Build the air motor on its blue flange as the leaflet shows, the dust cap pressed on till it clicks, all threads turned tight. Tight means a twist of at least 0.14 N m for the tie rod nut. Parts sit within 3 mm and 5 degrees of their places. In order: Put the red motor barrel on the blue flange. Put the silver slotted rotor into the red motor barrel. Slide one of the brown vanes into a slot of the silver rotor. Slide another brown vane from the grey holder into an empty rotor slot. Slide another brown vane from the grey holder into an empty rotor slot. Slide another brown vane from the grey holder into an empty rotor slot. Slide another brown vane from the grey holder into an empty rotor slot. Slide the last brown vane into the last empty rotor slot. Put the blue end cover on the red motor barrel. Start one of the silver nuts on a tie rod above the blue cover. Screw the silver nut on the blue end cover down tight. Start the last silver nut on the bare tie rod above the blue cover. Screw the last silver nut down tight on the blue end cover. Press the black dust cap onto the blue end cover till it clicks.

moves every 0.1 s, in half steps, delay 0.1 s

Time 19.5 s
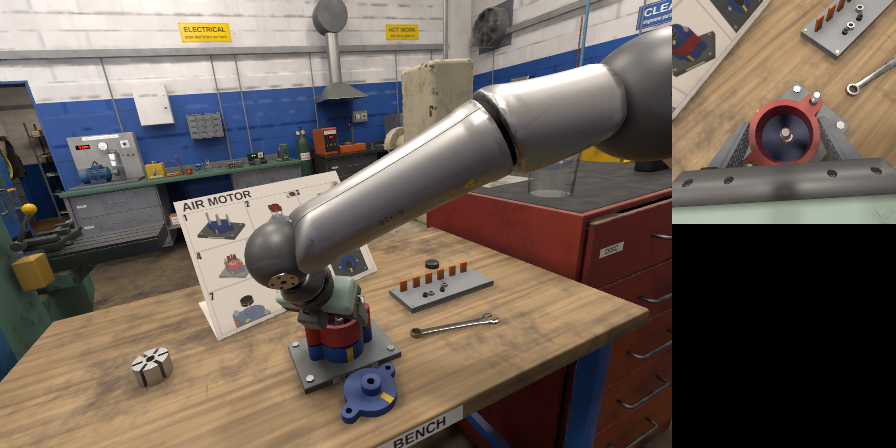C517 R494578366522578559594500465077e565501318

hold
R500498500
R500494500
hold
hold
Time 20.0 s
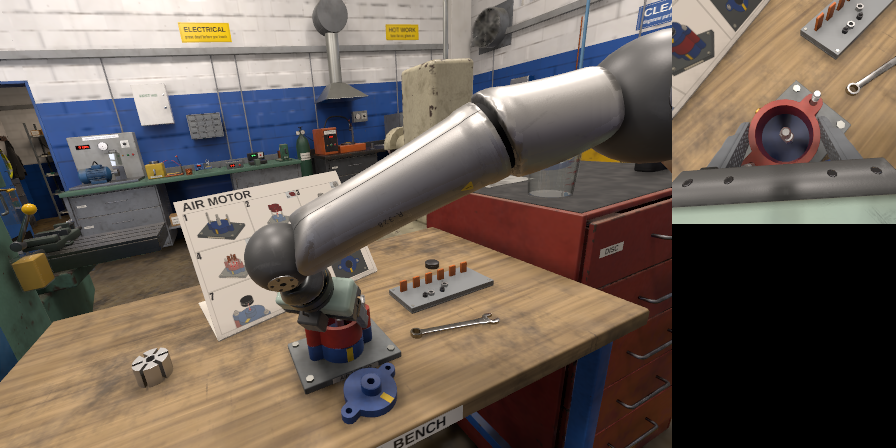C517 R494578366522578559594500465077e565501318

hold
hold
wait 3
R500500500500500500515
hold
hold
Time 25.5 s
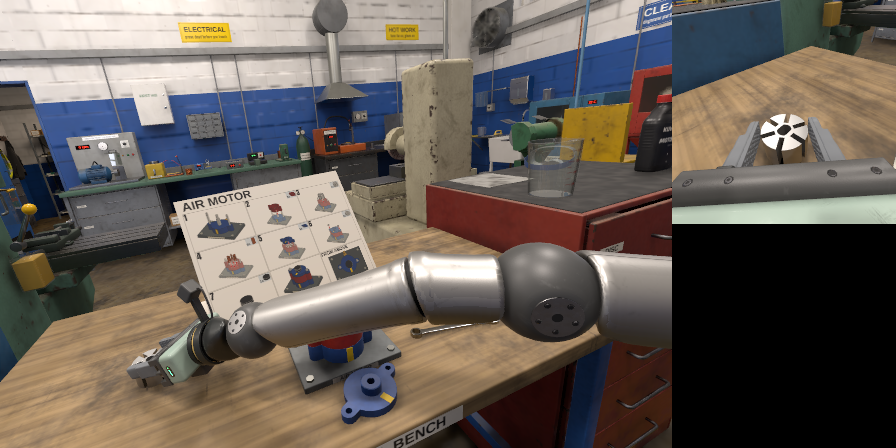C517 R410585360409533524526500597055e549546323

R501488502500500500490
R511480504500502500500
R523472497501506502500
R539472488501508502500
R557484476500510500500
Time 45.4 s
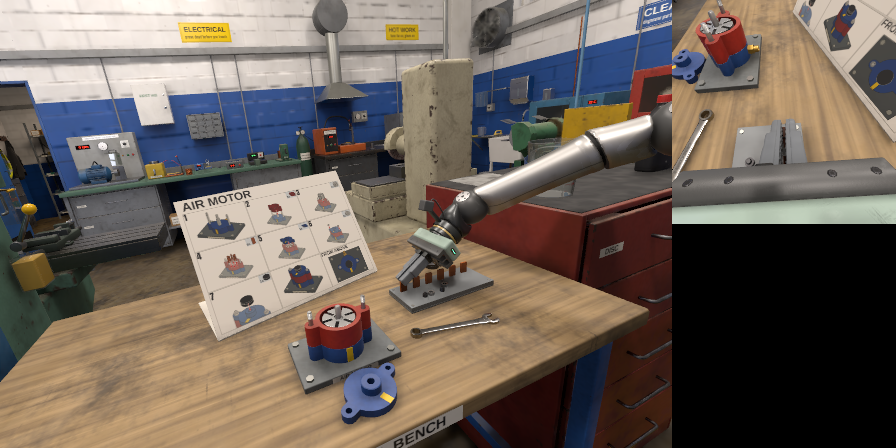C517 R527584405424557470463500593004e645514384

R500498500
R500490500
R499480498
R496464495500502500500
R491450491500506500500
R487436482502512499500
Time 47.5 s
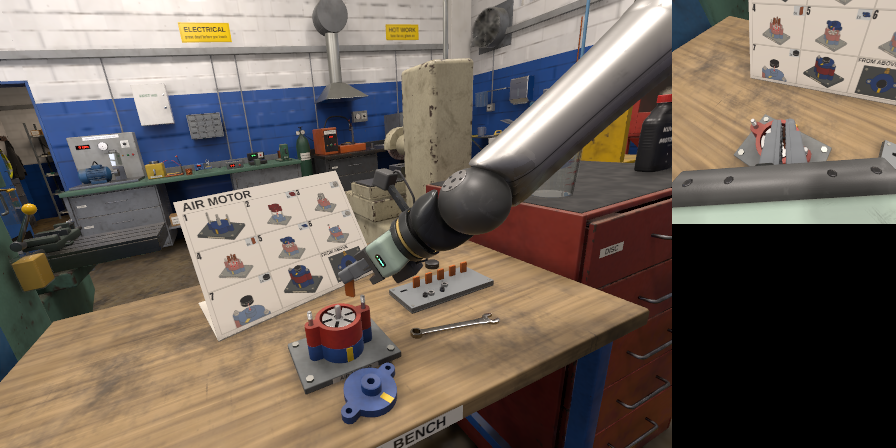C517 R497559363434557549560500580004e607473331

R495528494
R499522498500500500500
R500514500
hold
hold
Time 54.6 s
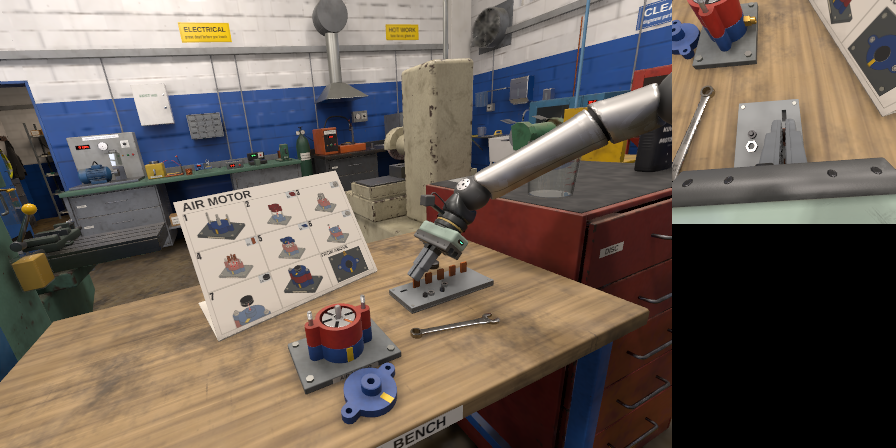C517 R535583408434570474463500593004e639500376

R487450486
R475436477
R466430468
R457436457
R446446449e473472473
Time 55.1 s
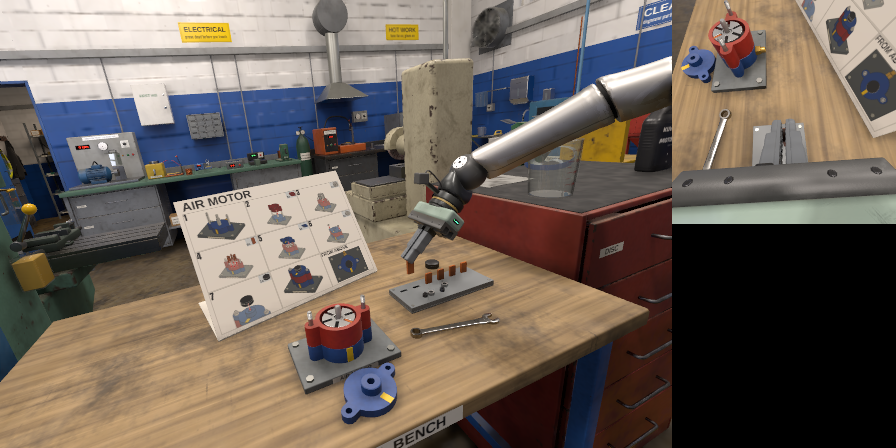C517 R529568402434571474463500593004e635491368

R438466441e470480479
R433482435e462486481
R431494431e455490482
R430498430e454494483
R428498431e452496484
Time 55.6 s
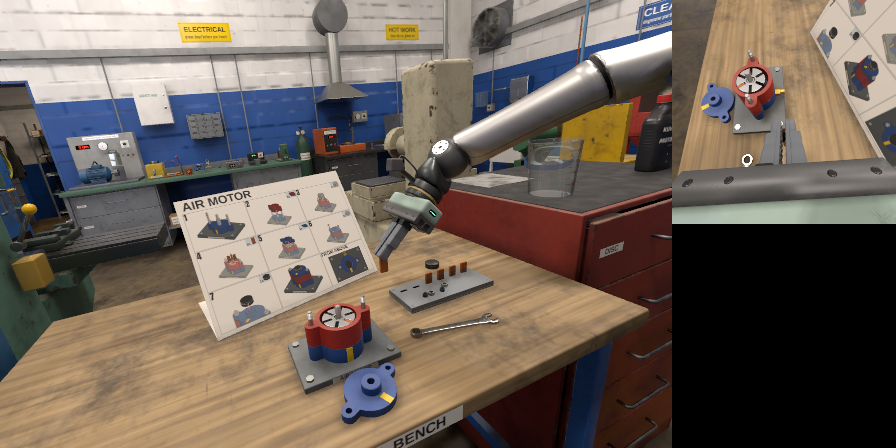C517 R511561384434571473463500593004e624487362

R428498431e448498481
R428494431e447498477
R432492433
R444496445
R457502459
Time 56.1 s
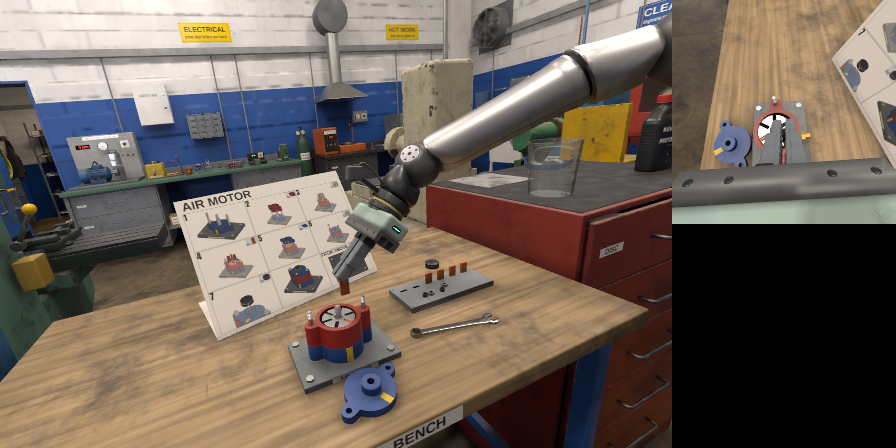C517 R490560364434571474463500593004e610486356

R475514477
R488524488
R496526497
R499520498
R500510500
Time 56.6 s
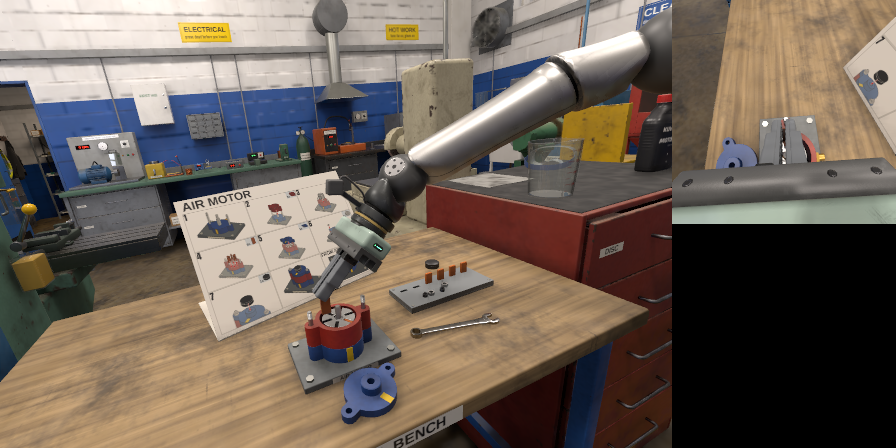C517 R487565361434570474463500593004e607489357

hold
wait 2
R500500500500498500500
R499502498
R499506498
R501510497
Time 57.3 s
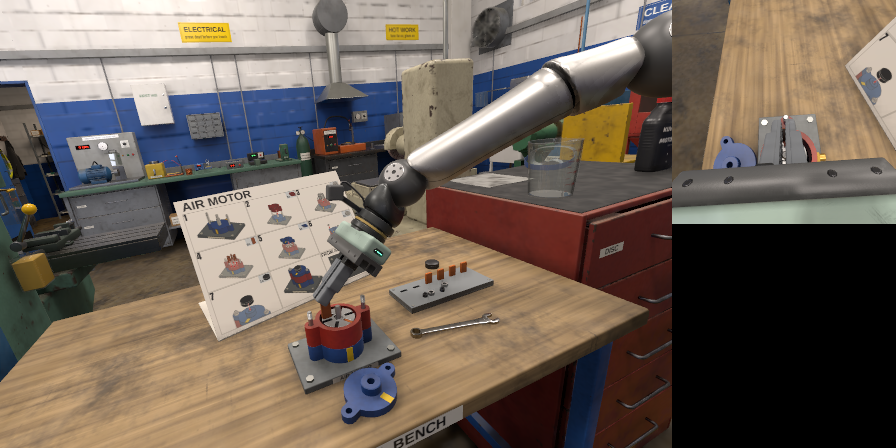C517 R487566360434570473462500592004e606489357

R500512500
R501512502
R500512500
R500512500
R500512500
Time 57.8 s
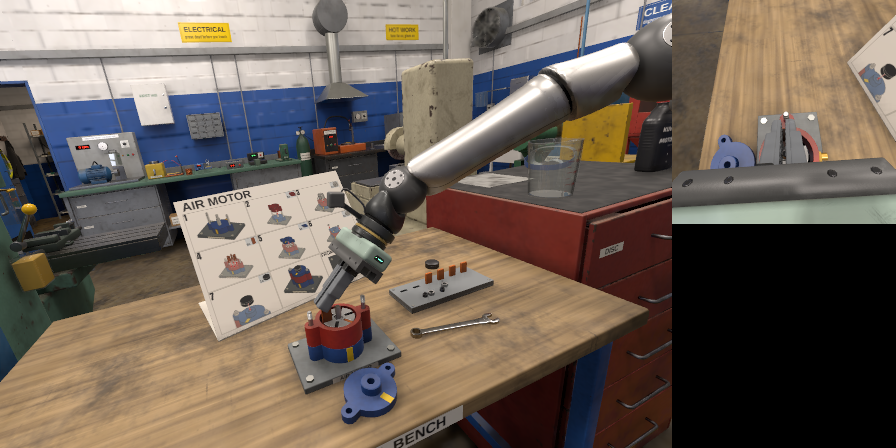C517 R487569360434570473462500592004e606491358

R500512500
R500510500
R500510500
R500512500
R500510500
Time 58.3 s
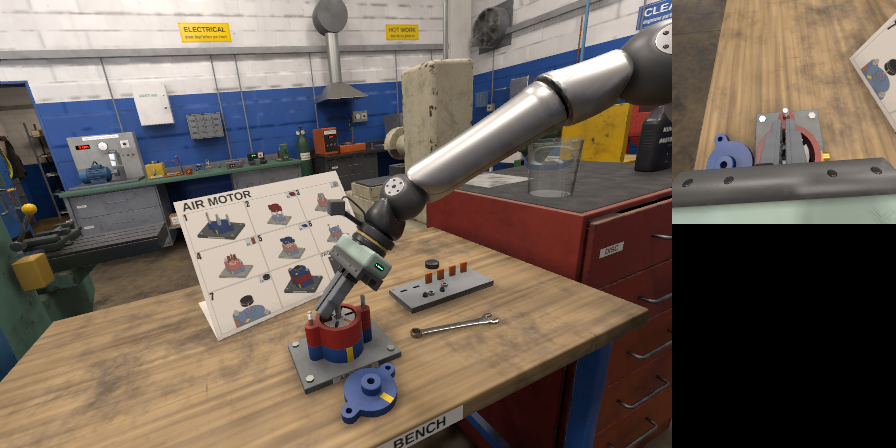C517 R487572360434570473462500592004e605492359

hold
hold
R500500500500500500510
hold
hold
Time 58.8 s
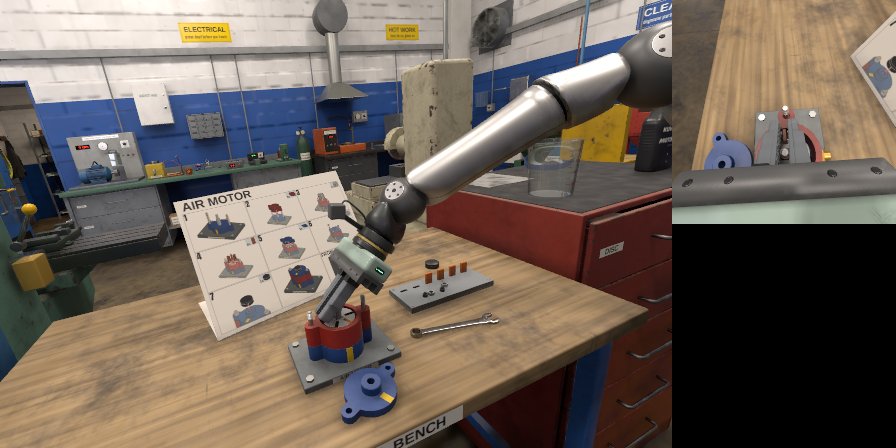C517 R487573360434570473462500592014e605492360

R505492502
R511482504
R520472510e524486499
R529464519e534484501
R543466533
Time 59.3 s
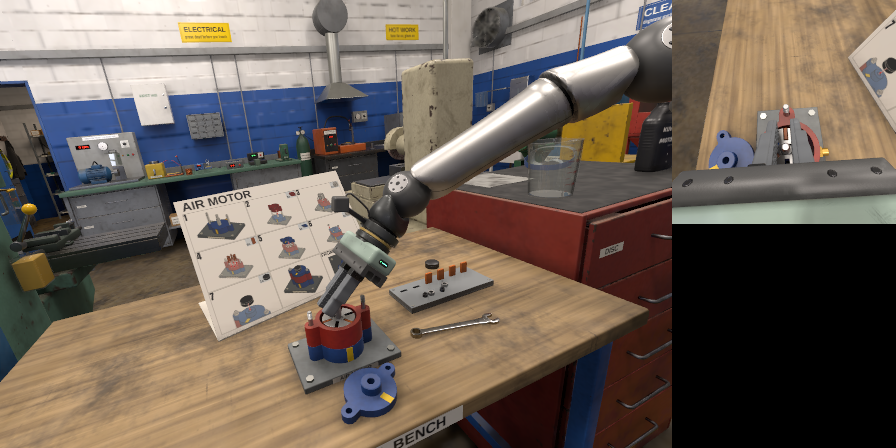C517 R490568362434570473462500592014e610489359

R555474544499500503503
R568484558
R576490568497500504500
R576496569
R579498570499500503500e565508524
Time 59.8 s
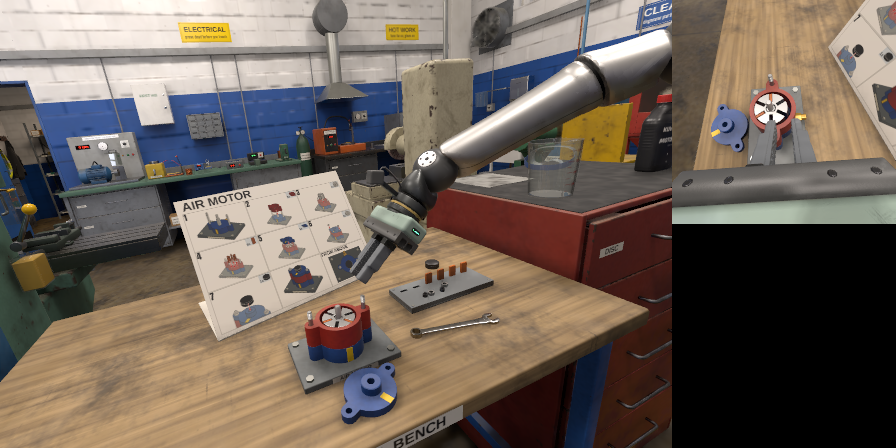C517 R509563379433569473462500593017e626487363

R579500570499500503500
R577500571497502504503
R576502569
R576508569499500503500
R573520567499500503500e550528525
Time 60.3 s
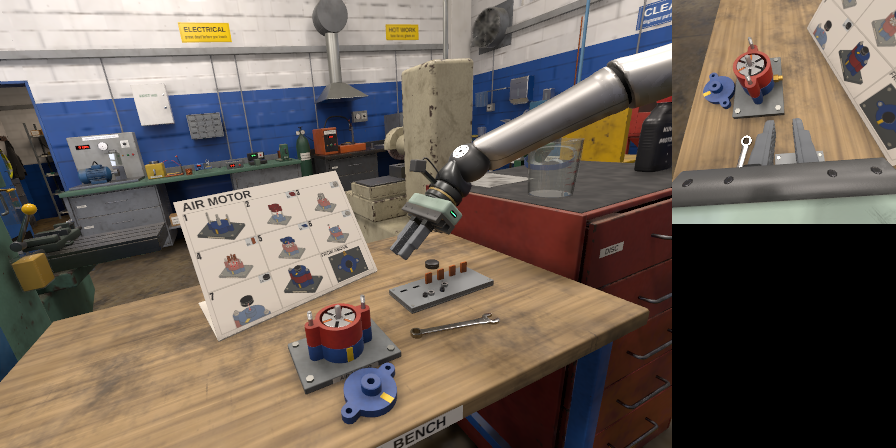C517 R531563398430566472463500593020e642491368

R568534562499500503500
R560548553499500503500
R548556543
R532548529498500501500
R520536517
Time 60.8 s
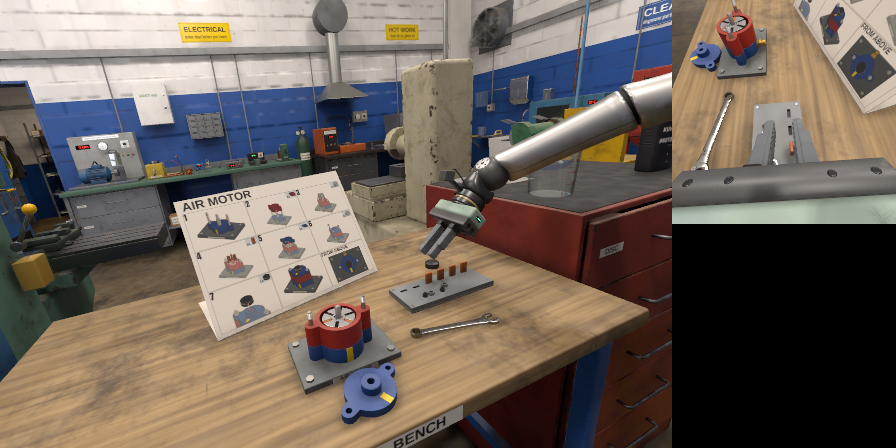C517 R545574411429565472463500593020e651500375

R508520507
hold
hold
R495508498
R491518495
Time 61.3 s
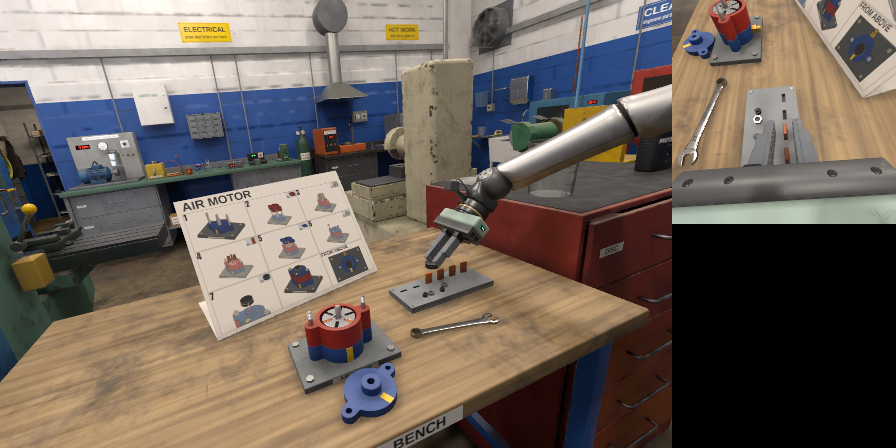C517 R547579412429564472463500593020e651502377

R487524495
R486526494
R487522495
R491514495
hold
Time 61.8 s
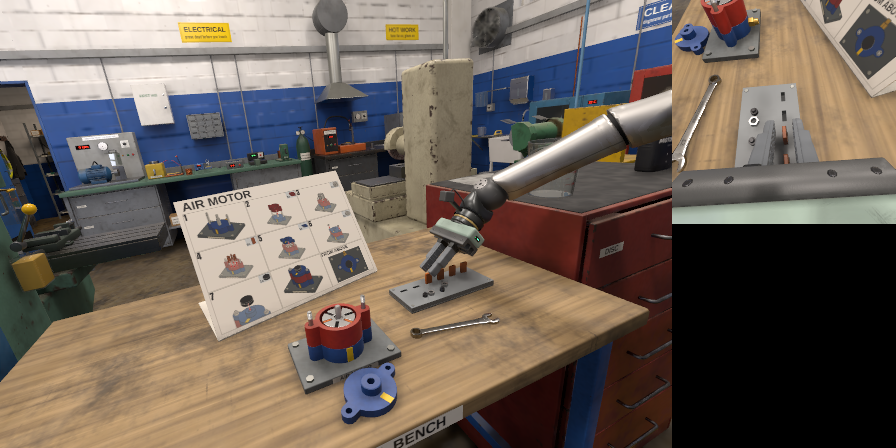C517 R543584411429564472463500593020e649505379

hold
R500500500501500502480
hold
hold
hold
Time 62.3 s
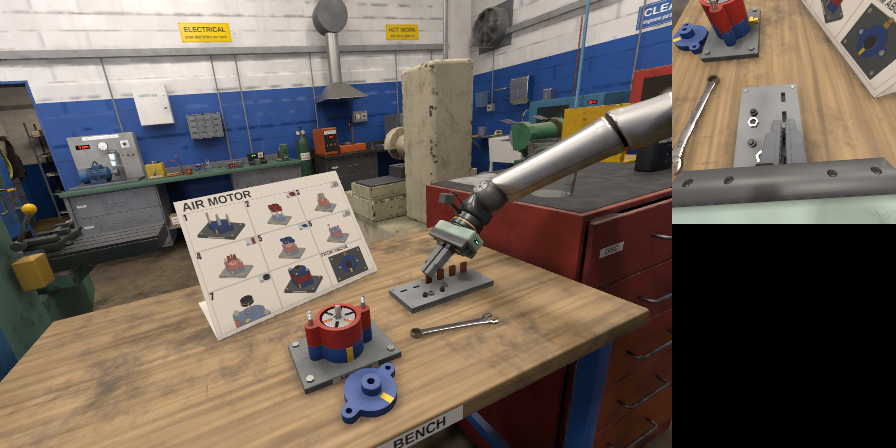C517 R543585411428564472463500593004e649505379

R500498500
R500490500
R498480501
R493464495e500482487
R488448488e497472481
R480434477e491462473
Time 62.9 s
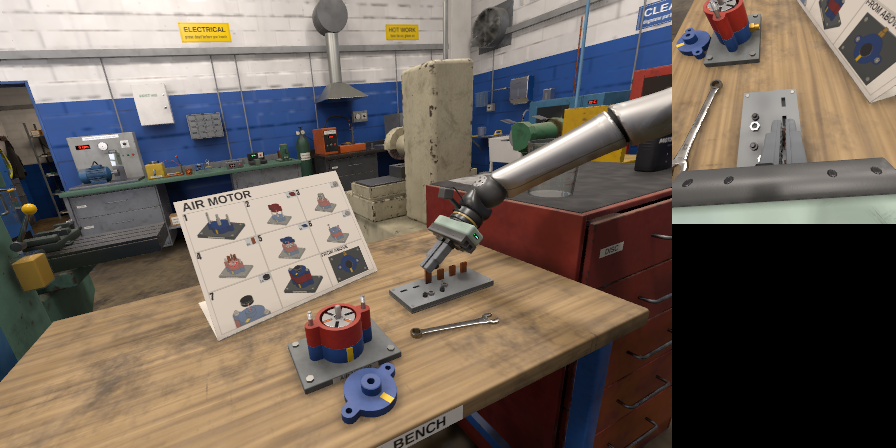C517 R542579410428564472463500593004e649501376

R469426468e485456469
R458430460e480458468
R453438454e474462470
R444456445e471472477
R438476437e466480481
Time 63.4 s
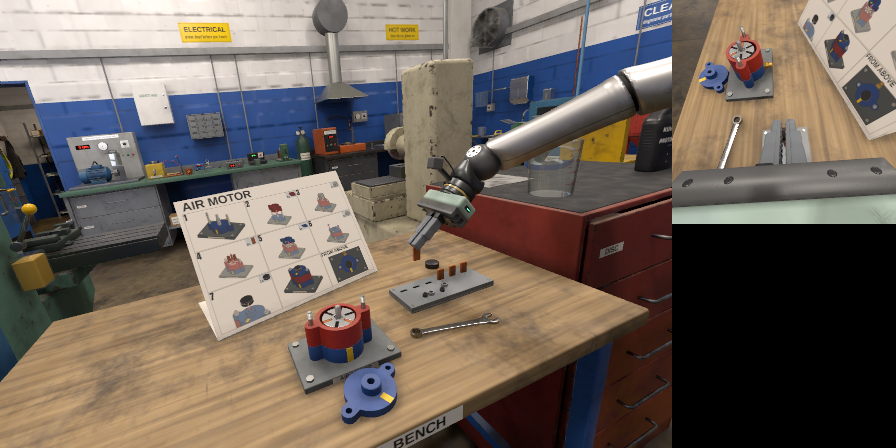C517 R532560400429564472463500593004e643490368

R431490431e460486486
R427496429e456488488
R427500429500498500500e452492488
R430502430e449494487
R430500430e451494486
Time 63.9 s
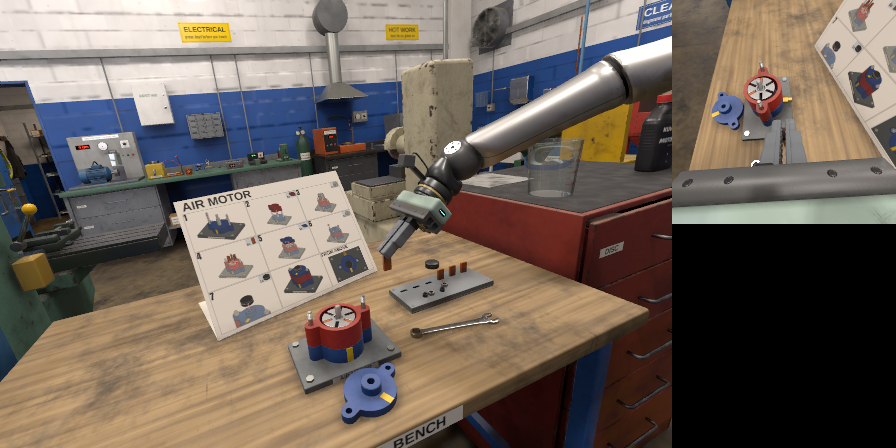C517 R512558380429564471462500593004e630487364

R431500431e450496484
R443506443e454500489
R457512457e464504495
R474522475e477510503
R488528488e487512509
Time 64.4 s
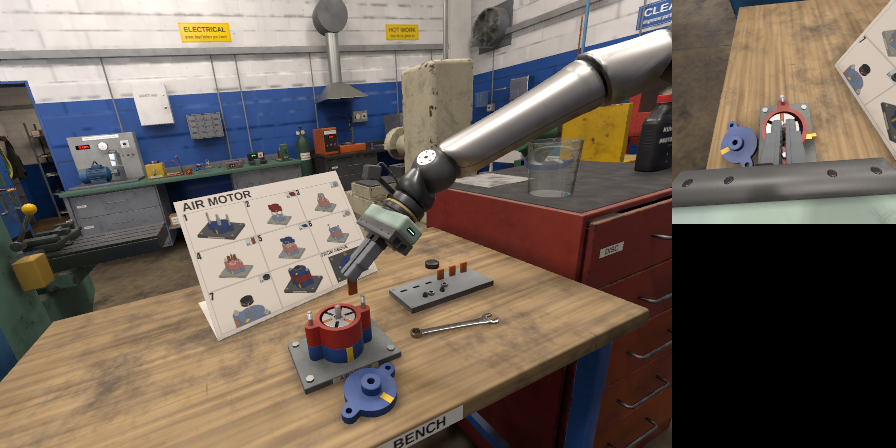C517 R497561365429564471462500593004e619488362

R496524497e494512510
R500518500e497510508
R500510500e500506504
Re499500503
hold
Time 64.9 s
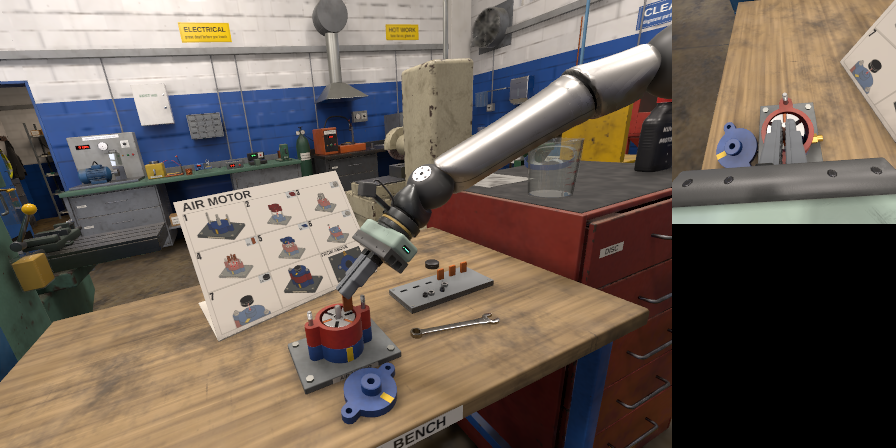C517 R496565364429564471462500593004e618490364

hold
R501502502
hold
R503502501
R502506499
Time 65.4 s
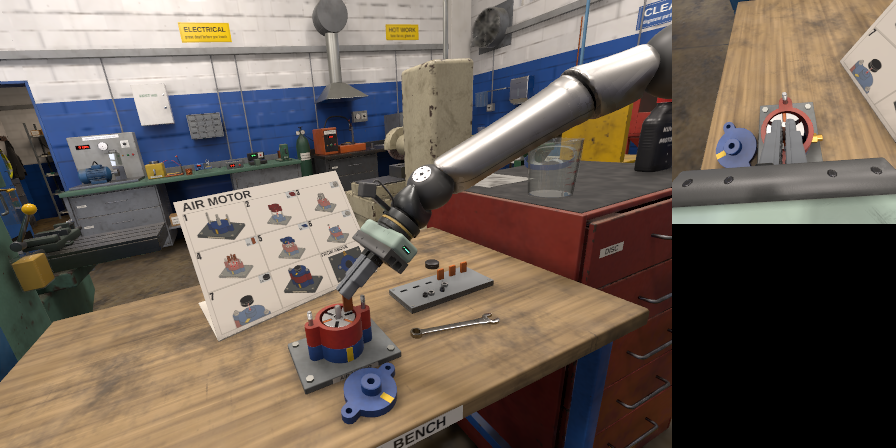C517 R496566364429564471462500593004e618490364

R500510500
R500512500
R500512500
R500512500
R500512500
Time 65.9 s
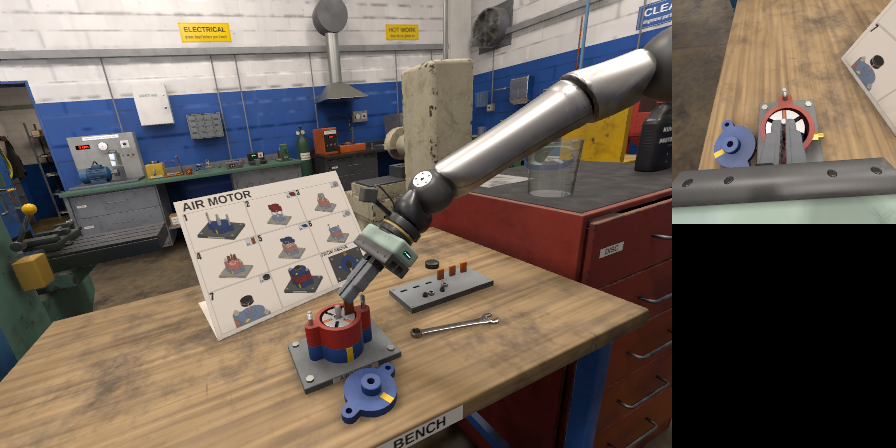C517 R496568364429564471462500593004e618492365

R500510500
R500510500
R500512500
R500512500
hold
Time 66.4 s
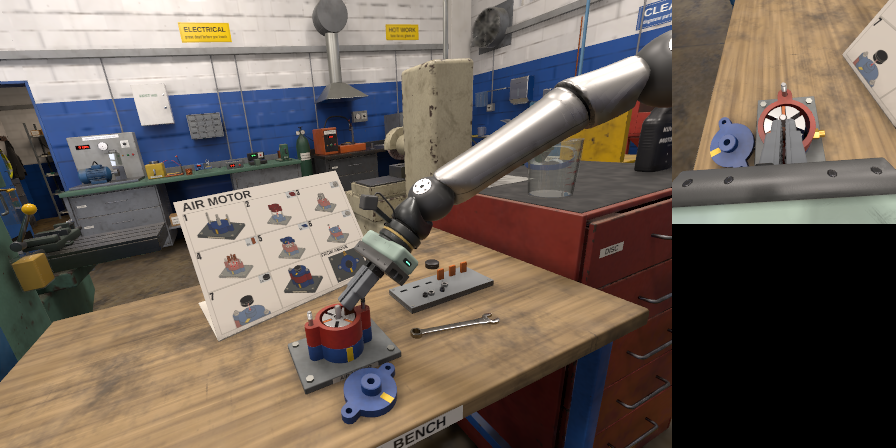C517 R496571364429564471462500593004e617493367

R500502500
hold
hold
R500500500500500500510
hold
hold
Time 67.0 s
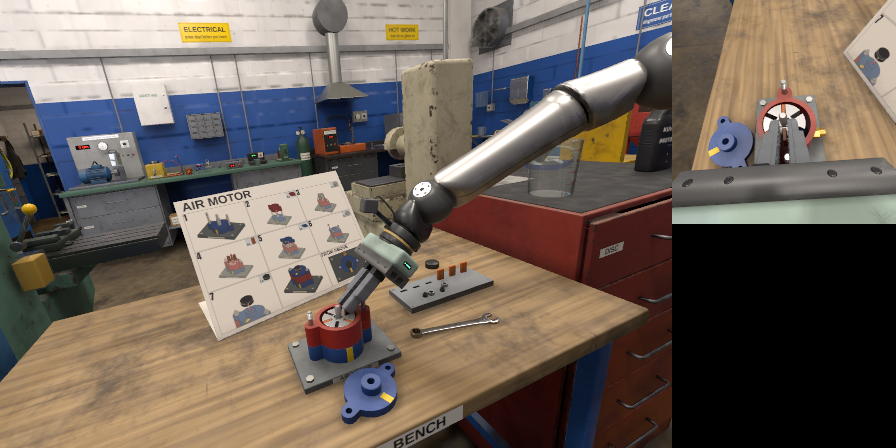C517 R496572364429564471462500593014e617493367

hold
R503496501
R506488504
R514478506
R523470511
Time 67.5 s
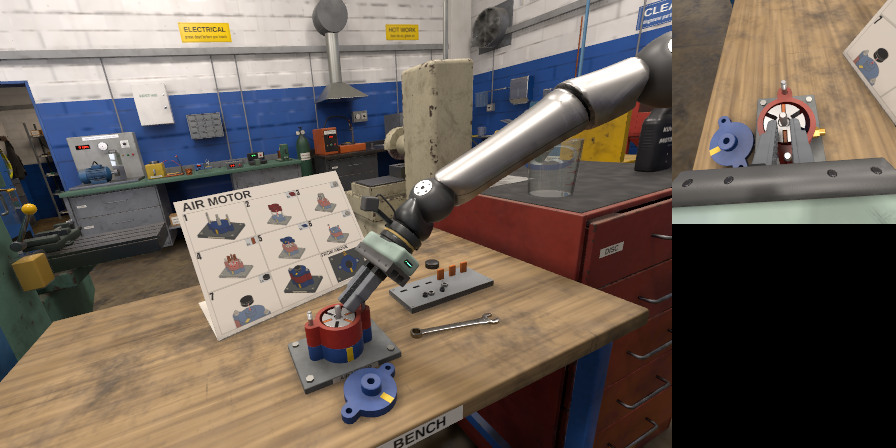C517 R498569365429564471462500593014e619492366

R532470520
R544480534
R556494546500500500503e548500508
R566506557e554508516
R571512563e554512520
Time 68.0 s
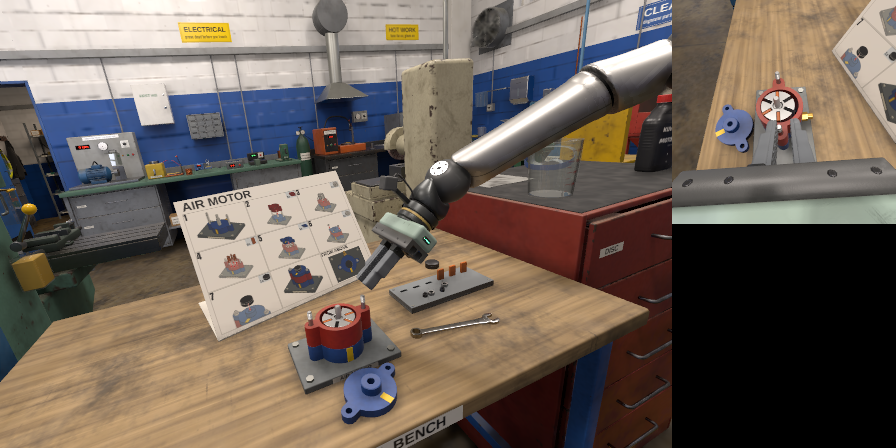C517 R511566375429564471463500593017e631490366

R573516567e554512518
R574518569e550514516
R573516567499502498500e549516514
R573514567499502498503
R573516567
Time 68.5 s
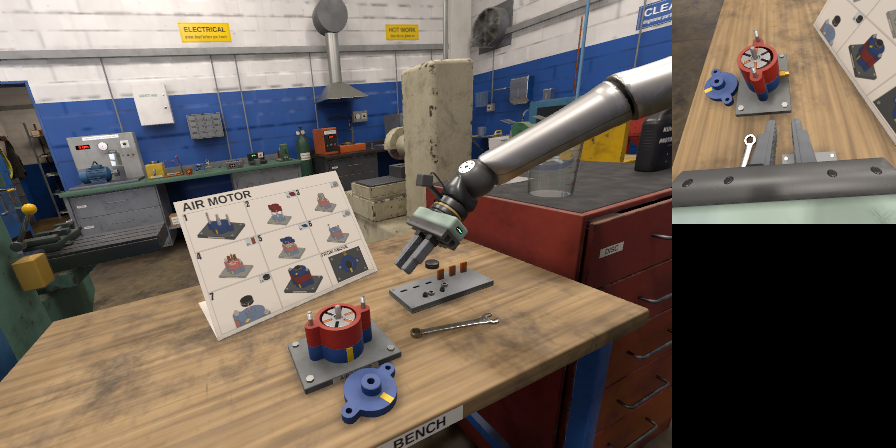C517 R529569392429564472463500593018e645494371

R574518569
R573516567
R569516564e537524513
R560520555e534526515
R548522543
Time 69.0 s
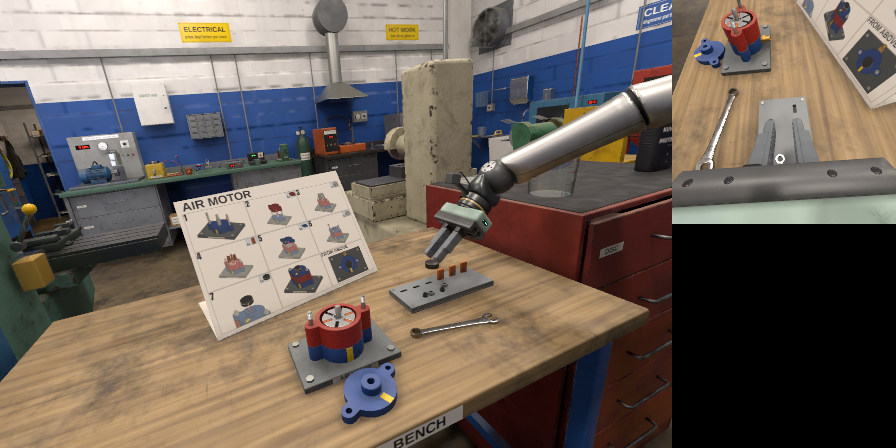C517 R551575412429564472463500593020e655500374

R529520528
R513516514
R504508505
hold
R500500500
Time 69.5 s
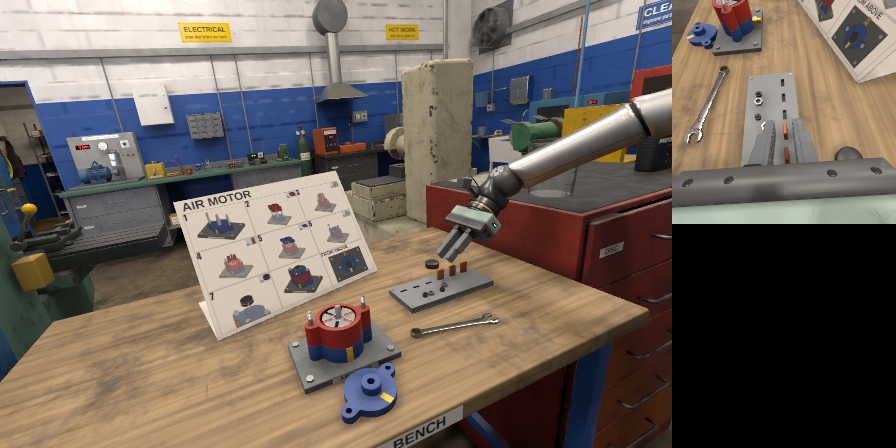C517 R555578416429564472463500593020e657503376

hold
R497502499
R494510496
R488518495
R486524494
R486526494
R489520496
